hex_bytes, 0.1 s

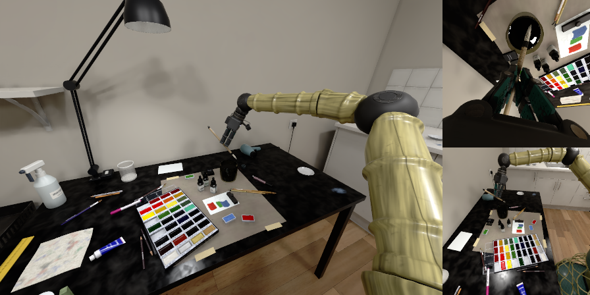R 23 329 800, -42 91 7, -31 -7 -95, 10. Base. Camera 562, 0 42 91, 100 0 0

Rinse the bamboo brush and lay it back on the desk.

8607A27727DD86C8BBFFA800800800
